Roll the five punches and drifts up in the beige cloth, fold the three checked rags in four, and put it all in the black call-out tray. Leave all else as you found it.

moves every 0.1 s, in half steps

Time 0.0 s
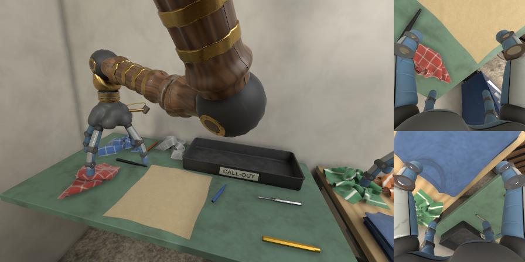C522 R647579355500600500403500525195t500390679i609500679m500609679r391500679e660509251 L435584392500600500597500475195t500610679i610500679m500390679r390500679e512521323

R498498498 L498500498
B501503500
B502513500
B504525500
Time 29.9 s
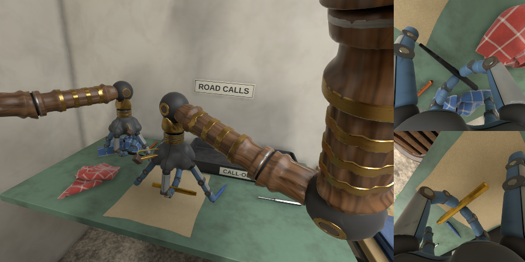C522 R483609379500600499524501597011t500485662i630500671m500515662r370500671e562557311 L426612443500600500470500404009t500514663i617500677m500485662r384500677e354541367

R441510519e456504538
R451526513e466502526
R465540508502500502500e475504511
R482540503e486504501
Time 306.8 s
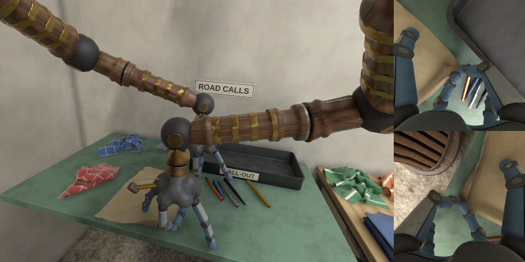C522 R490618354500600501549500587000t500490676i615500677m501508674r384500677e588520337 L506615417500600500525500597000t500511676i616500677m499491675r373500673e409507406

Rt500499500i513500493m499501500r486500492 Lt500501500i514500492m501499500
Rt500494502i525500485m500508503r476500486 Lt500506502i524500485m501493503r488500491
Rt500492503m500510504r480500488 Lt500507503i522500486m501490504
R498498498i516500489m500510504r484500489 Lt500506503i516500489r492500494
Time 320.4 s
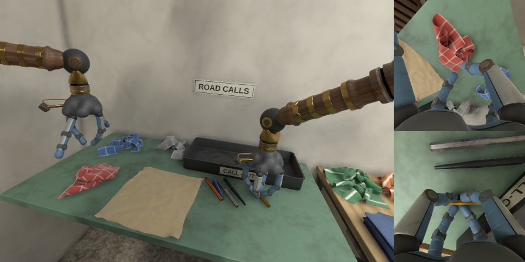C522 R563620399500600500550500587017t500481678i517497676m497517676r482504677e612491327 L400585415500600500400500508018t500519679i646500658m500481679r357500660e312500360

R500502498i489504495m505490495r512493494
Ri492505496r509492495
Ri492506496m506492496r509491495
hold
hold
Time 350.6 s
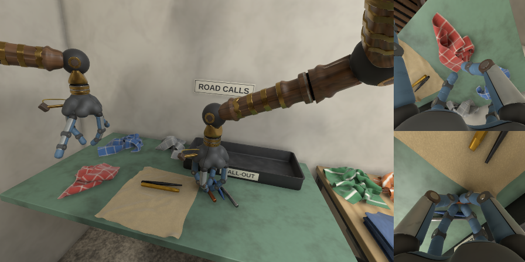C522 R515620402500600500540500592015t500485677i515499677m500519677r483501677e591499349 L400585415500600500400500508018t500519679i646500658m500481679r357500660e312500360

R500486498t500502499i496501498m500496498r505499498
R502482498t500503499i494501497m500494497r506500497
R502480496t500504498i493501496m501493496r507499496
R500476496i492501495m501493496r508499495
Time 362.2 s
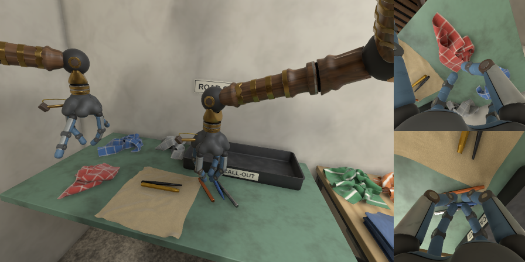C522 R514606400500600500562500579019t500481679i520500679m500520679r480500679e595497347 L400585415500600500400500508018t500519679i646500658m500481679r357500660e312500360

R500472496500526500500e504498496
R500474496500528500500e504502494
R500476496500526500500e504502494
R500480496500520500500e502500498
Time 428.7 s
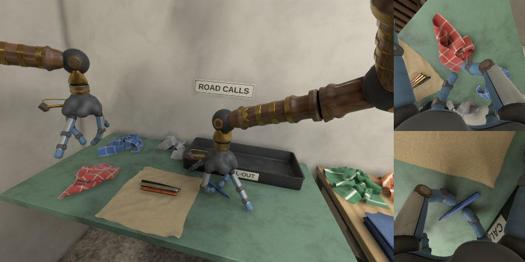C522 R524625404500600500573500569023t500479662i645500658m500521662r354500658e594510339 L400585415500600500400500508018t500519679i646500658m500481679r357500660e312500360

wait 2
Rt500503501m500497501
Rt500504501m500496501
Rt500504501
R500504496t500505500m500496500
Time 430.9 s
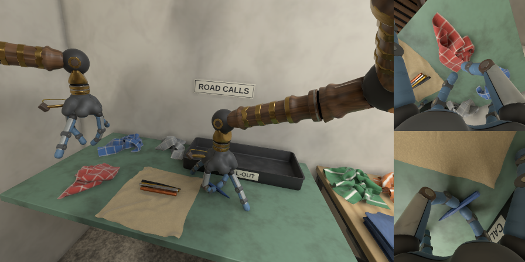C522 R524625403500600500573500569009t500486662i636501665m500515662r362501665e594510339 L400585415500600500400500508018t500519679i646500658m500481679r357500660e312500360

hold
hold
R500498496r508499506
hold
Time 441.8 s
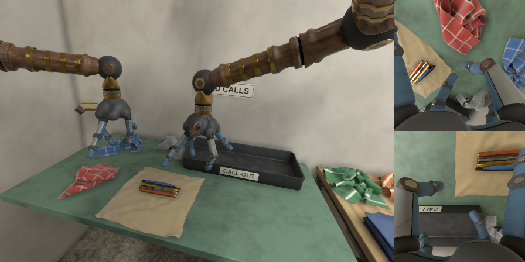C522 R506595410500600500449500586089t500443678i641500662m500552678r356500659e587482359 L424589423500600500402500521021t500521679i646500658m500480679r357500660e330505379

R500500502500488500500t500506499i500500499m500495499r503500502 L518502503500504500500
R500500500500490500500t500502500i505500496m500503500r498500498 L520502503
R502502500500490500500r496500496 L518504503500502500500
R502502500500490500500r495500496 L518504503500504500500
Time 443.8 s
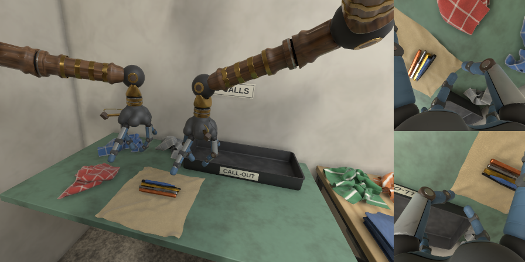C522 R505599414500600500418500557034t500474679i646500657m500528679r354500658e583482362 L442596429499600500406500533021t500521679i646500658m500480679r357500660e346508390

R500504502500490500500t500502499i499500501m500496498r501500501 L516508503502502500500
R500504502500490500500t500505498i493500506m500492497r506500505 L518506501502504500500
R500504502500490500500t500499500i499500500m500499500r500500499 L516508501
R500506502500490500500t500503499i499500501m500496499r501500500 L514508503500502498500
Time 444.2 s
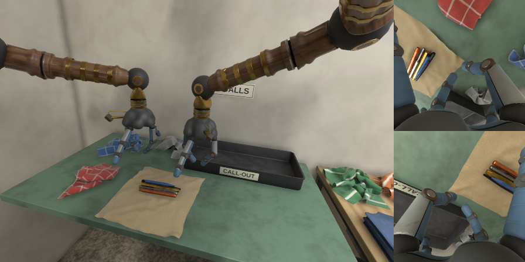C522 R505600415500600500413500550024t500478678i642500660m500521678r357500660e582482363 L445599430500600500406500535021t500521679i646500658m500480679r357500660e350509392

R500506500502488500500t500503499i494500504m500495498r506500504 L514508503500504498500
R500506500502488500500i492500506r506500505 L514508501
R500506502500490500500t500503499r506500505 L514508501500502500500
R500506502500490500500t500498502i507500494m500504503r493500495 L514510501500502500500
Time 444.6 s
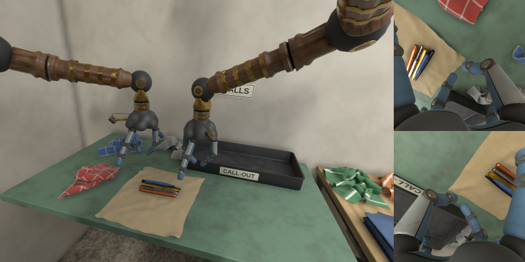C522 R505602416500600500410500543016t500481677i637500665m500517675r362500664e582483363 L448600430500600500407500537021t500521679i646500658m500480679r357500660e352510393

R500506502500490500500t500498501i509500494m500503502r493500495 L514510501502504500500
R500506502500490500500t500501500i502500499m500498500r500500501 L514510501
R500506502500488500500t500499501i504500497m500501501r498500498 L512508501500502500500
R500506502502488500500t500502499i498500502m500497498r501500500e492500506 L512508499500504500500
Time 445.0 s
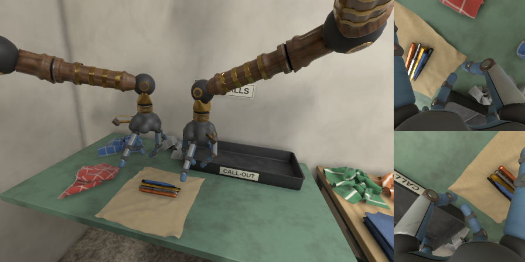C522 R505604417500600500406500534018t500480678i643500660m500518677r357500661e580484364 L451603431500600500408500539021t500521679i646500658m500480679r357500660e356511394

R500506502502490500500t500499502i504500497m500503502r496500496 L512510499
R500506502500490500500t500499501 L510510499500502500500
R500508500500490500500 L508510500500502500500
R500506500500492500500 L506508500500502500500
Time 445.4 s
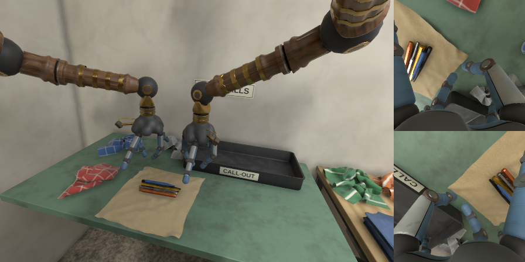C522 R505605418500600500404500528021t500479679i646500658m500520679r355500658e579484364 L453606432500600500409500541021t500521679i646500658m500480679r357500660e358512394

R500502500500494500500 L506504498500502500500
hold
hold
hold
R502506498 L500504498
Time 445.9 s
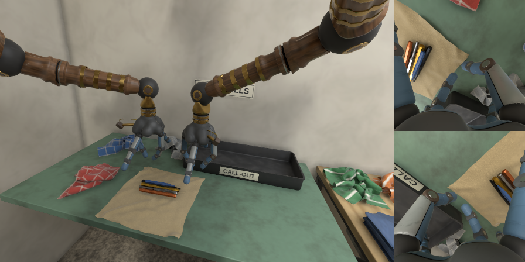C522 R505606418500600500403500525022t500479679i646500658m500520679r354500657e579484365 L454606432500600500409500542021t500521679i646500658m500480679r357500660e359513394

R502514498 L500512500
R500522498 L500522500
R500528498 L500528498e512508501
R500532498 L500530498502500500500
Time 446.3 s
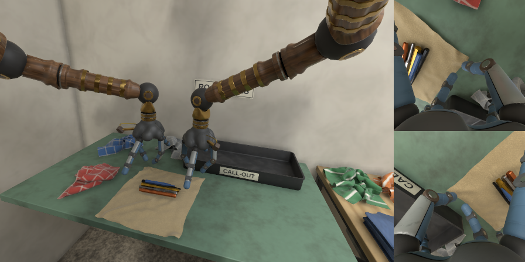C522 R505612418500600500403500525022t500479679i646500658m500520679r354500657e578488364 L454612432500600500409500542021t500521679i646500658m500480679r357500660e360514394

R500532498 L500528500
R502530500e486518503 L500528498
R502528500 L500528498
R500524498 L500522500
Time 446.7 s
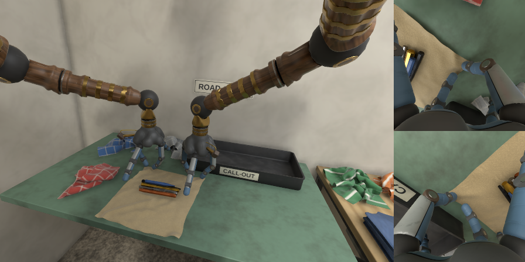C522 R505618419500600500403500525022t500479679i646500658m500520679r354500657e575492365 L453618432500600500409500541021t500521679i646500658m500480679r357500660e361517393

R500516496 L500514498
R500506498 L500506498
hold
L500498498
hold
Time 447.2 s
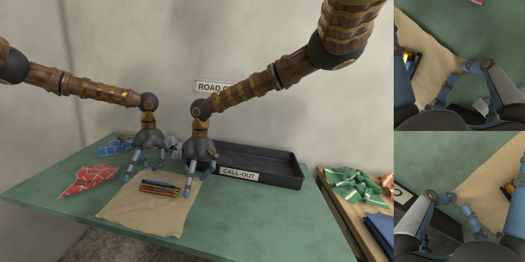C522 R505620419500600500403500525022t500479679i646500658m500520679r354500657e575493364 L453620432500600500409500541021t500521679i646500658m500480679r357500660e362518392

hold
hold
L502498498
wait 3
L500500498
R500502498 L500502498
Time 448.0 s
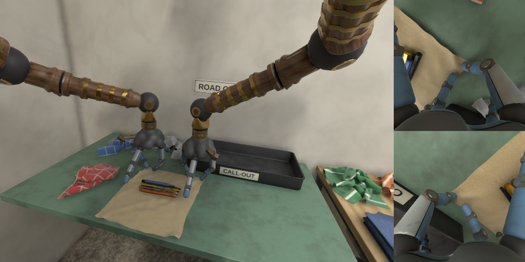C522 R505620419500600500403500525022t500479679i646500658m500520679r354500657e575493364 L454620432500600500409500541021t500521679i646500658m500480679r357500660e362518392

R500504498 L500502498
R502504498 L500502498
R502506498
Lm500499501
hold
Rm500502501
hold
R498504498t500501500m500499500 L502502496t500499499m500501499r498500498
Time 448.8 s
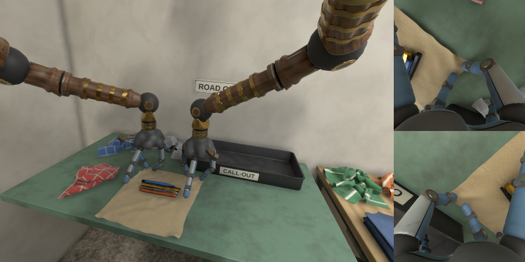C522 R505620419500600500403500525020t500480678i646500658m500520678r354500657e575494364 L454620432500600500409500541021t500521679i646500658m500480678r357500660e362518392

R496504498t500504498i498500502m500495497r504500503 L506502494t500495498i496500503m500506497r500500499
R492504500t500506497i493500506m500492496r508500506 L508502494t500494497i493500506m500508496r504500504
R490502499i492500507 L510502495i492500506r507500506
Ri492500507r508500506 L508500494i492500506r507500506
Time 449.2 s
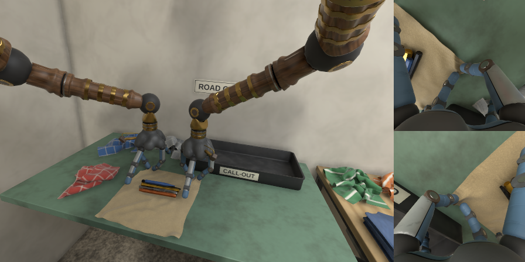C522 R503621419500600500403500525009t500485676i641500662m500513675r361500662e573494365 L455621432500600500409500541008t500515676i640500662m500487675r362500664e364519393

R498498498i492500506r508500506 Li492500506r507500505
Ri491500506r508500505 Li492500505r506500504
Ri493500505r508500505 Li492500505
Ri492500505r508500505 Li492500505
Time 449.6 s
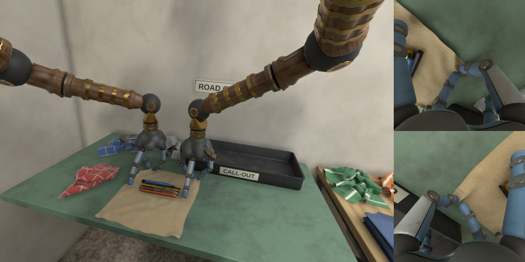C522 R503621419500600500403500525006t500486675i631500669m500512674r370500668e573494365 L456621432500600500409500541007t500514676i630500669m500488674r373500672e364519393

Rt500497503i515500488m500506504r484500489 Li492500505r498500498
Rt500496502i515500488m500505503r483500489 Li492500505
Rt500497503i516500488m500505504r484500488 Li491500504
Rt500501502m500499502 Li493500504r495500497
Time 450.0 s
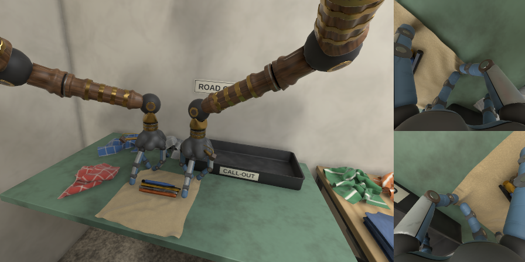C522 R503621419500600500403500525012t500484677i643500660m500515677r356500659e573494365 L456621432500600500409500541007t500514676i621500674m500488674r377500675e364519393

Rr498500498 Li494500503
Rt500503501m500498501
Rt500505500m500496501
Rt500505500 Li499500500
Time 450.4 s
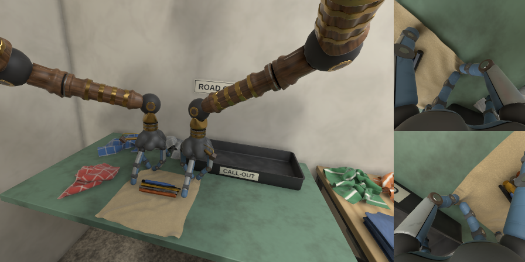C522 R503620419500600500403500525006t500487679i646500658m500513678r354500657e573494365 L456621432500600500409500541007t500514676i616500677m500488674r371500671e364519393

Rt500505500m500496500 L500498498
Rt500505500m500495500
Rt500505500m500499500
Rt500503498m500496498r501500501
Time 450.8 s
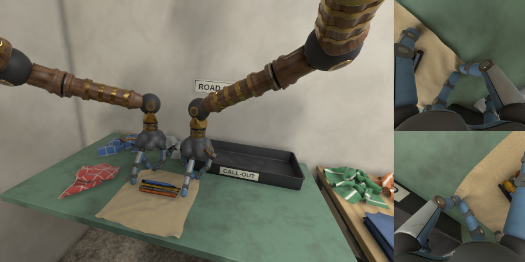C522 R503620419500600500403500525000t500491680i646500658m500511680r354500657e573494365 L455621432500600500409500541007t500514676i615500677m500488674r371500671e364519393

Rt500507496i496500504m500490495r505500505
Rt500508495i493500506m500487493r507500506
Ri493500506r508500506
Ri492500506r508500506
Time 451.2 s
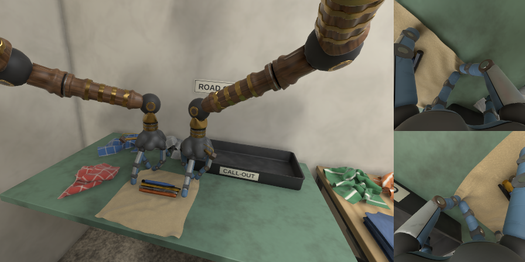C522 R503620419500600500403500525000t500491680i642500661m500511680r359500662e573494365 L455621432500600500409500541007t500514676i615500677m500488674r371500671e364519393

Ri492500506r508500506
Ri492500506r508500505
Ri492500505r508500505
Rt500511494i492500505m500484491r508500505 Lt500497499i501500500m500504498
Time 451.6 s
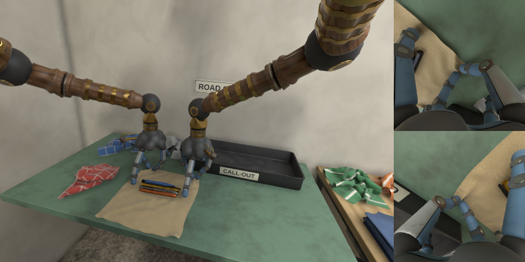C522 R503620419500600500403500525000t500491680i632500669m500511680r370500670e573494365 L455621432500600500409500541007t500514676i615500677m500488674r371500671e364519393

Rt500512493i493500504m500482490r508500505 Lt500496498m500506497
Rt500513493i492500504r509500505 Lt500496498
Ri493500504r507500504 Lt500497499m500504498
Ri494500503r505500502 Li499500500
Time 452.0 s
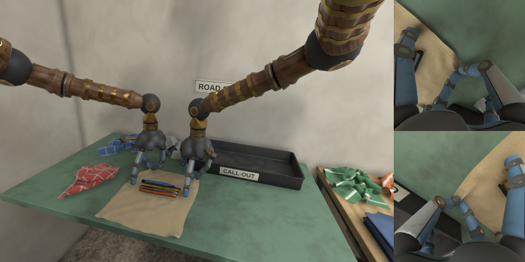C522 R503620419500600500403500525000t500491680i622500674m500510680r379500675e573494365 L455621432500600500409500541000t500512674i616500677m500492673r371500671e364519393

Ri494500503r504500502
Ri496500502
R500504496502500498500i497500501r503500501 L500496498502500500500t500497499m500504498
R500500494506500498500i498500501 L500492496506500498500
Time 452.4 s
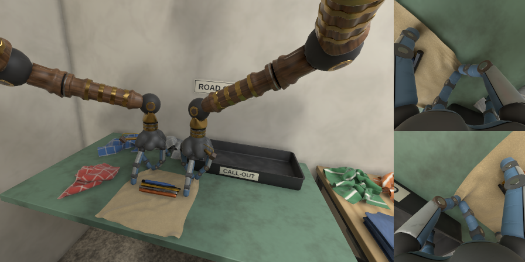C522 R503620419500600500403500525000t500491680i617500677m500510680r383500677e573494365 L455621432500600500409500541000t500511675i615500677m500492673r371500671e364519393

R500494492508500496500r501500500 L498484494508500498500
R499486490512498495500 L498478492512500497500m500505498
R497480490516498495500 L497476488516500495500
R497476488516500497500 L497476486516500495500t500497498
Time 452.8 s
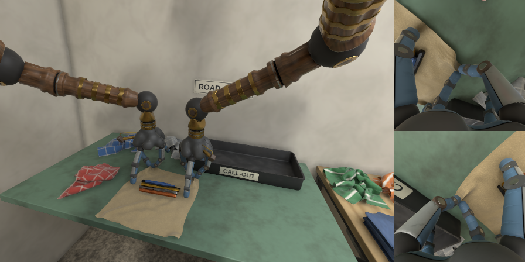C522 R503617418503599510403501524000t500491680i616500677m500510680r385500677e576491365 L455617431503599510409498541000t500511676i615500677m500492674r371500671e358518390

R499478486514500497500e508484500 L497476486514500497500t500496498m500505497
R499480484512500497500 L499476486512500497500
R497478486512500497500 L499478484512500499500
R497478484510500497500 L497478484510500499500
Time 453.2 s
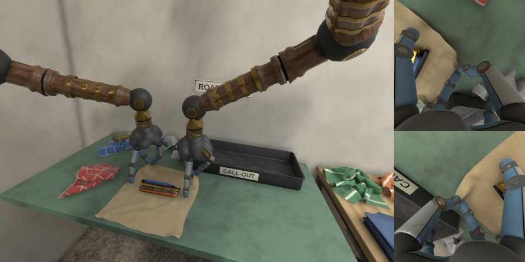C522 R502613416505598519403500525000t500491680i616500677m500510680r385500677e578488364 L455612428505598519409497541000t500511676i615500677m500492674r371500671e353518388

R495480482508500498500 L497478482508500496500m500506497
R495480480508500498500 L497480482508500496500
R497480480508500496500 L495482480508500498500
R497482480508500496500 L495484478508500500500
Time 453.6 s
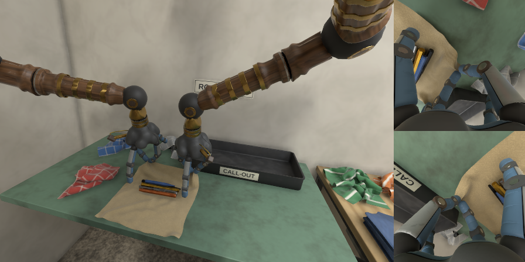C522 R501608412507596526403501525000t500491680i616500677m500510680r385500677e580487363 L454607425507596526409496541000t500511676i615500677m500492674r371500671e349518385

R495484478506500498500e502494500 L495484478506500500500e490494497
R495486478e502492500 L495486478e490492499
R495488478e502496500 L495486478
R495488476e502500498 L495488476500500500500
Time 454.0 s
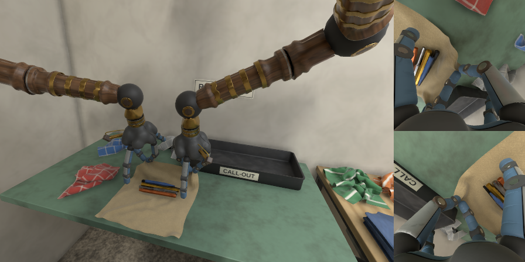C522 R500605408508595529403501525000t500491680i616500677m500510680r385500677e581486363 L452604420507595529409495541000t500511676i615500677m500492674r371500671e346517384

R495488476502500500500e502498498 L495488476
R493490474 L493490476502500500500
R495492478 L495492478
R497494484 L497494482
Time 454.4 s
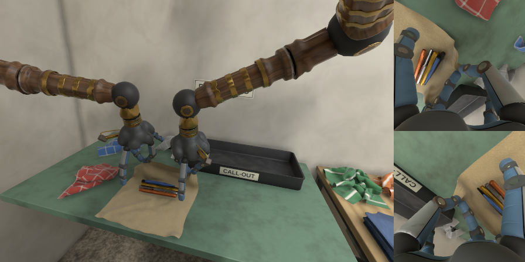C522 R499603403508595530403500525000t500491680i616500677m500510680r385500677e582485362 L451602415508595530409494541000t500511676i615500677m500492674r371500671e344517383

R499498490 L499496488
hold
hold
R500498498
hold
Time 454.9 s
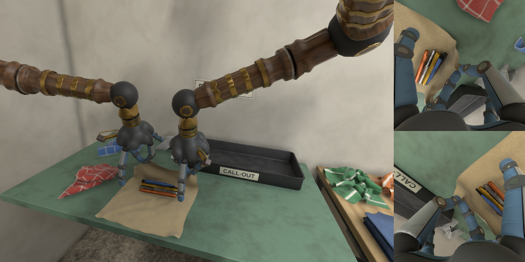C522 R498603402508595530403500525000t500491680i616500677m500510680r385500677e582486362 L451602414508595530409494541000t500511676i615500677m500492674r371500671e344517382

R500498494 L500498496
R499498490 L498498492
R497498484498500500500 L497500484498500500500
R495500478496500502500 L495500478496500502500
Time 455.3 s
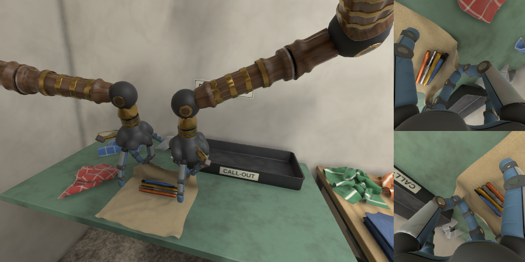C522 R498603400508595529403501525000t500491680i616500677m500510680r385500677e582486362 L450602413508595529409495541000t500511676i615500677m500492674r371500671e343517382

R495500476496500502500 L493500474496500502500
R495500474496500502500 L493502474496500502500
R495500474496500502500 L493504474494500502500
R495502474494502502500e498500502 L493504474494500502500
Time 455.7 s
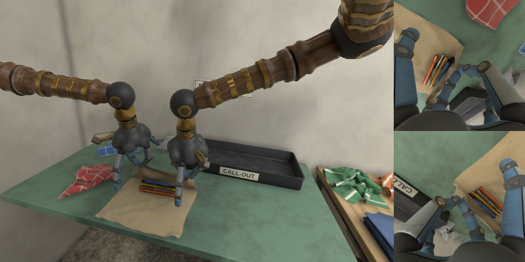C522 R497603395507596526403500524000t500491680i616500677m500510680r385500677e583487361 L449603407506596526409495541000t500511676i615500677m500492674r371500671e342518381

R495502474494502502500 L495504476494500502500
R493502474494500502500 L495504476494500502500
R495506476492500502500 L495506476492500502500
R495510476492500502500 L495510476492500502500
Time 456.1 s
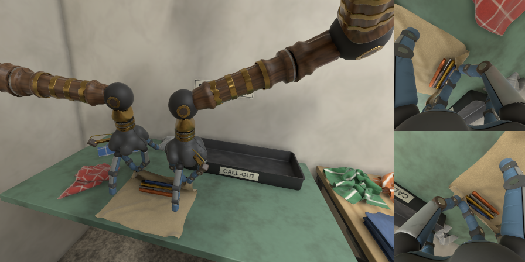C522 R495604389506598521403500525000t500491680i616500677m500510680r385500677e583487361 L447604402505598521409496541000t500511676i615500677m500492674r371500671e341518380

R495512478492500502500 L495512478492500502500
R495514480492500504500 L495514478492500504500
R497516482492500504500 L497516480492500504500t500495498
R499518482492500502500 L497518482492500502500
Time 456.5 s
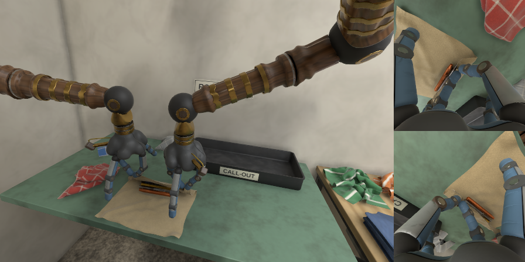C522 R494608385504599515403500525000t500491680i616500677m500510680r385500677e583490360 L446608397504599515409497541000t500511676i615500677m500492674r371500671e342519379

R497518484490500501500 L497518484490500501500
R497520486490500503500 L497518486490500503500t500495497m500507496
R497520486490500503500 L497520488488500503500
R499522488488500503500e494508502 L499522490488500503500
